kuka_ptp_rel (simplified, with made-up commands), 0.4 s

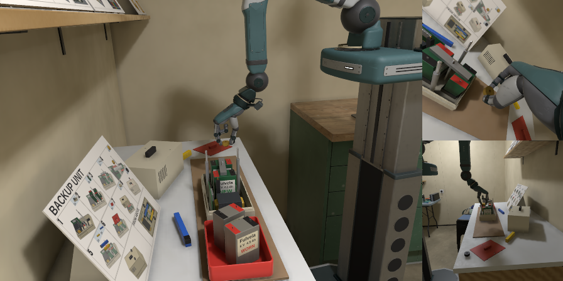R joints 13 55 127 -39 -1, 491 -83 164, 0 -1 -100, 98 -20 0, 9, tips 15 30 124, 16 64 125, 7 45 63. Torso joints 952. Camera 785 1007 587, -20 -92 -35, -97 23 -5

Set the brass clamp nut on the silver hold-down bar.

PTP_REL {A1 -10.05, A2 -2.06, A3 -2.92, A4 4.79, A5 0.52}
GRIP(0.0)
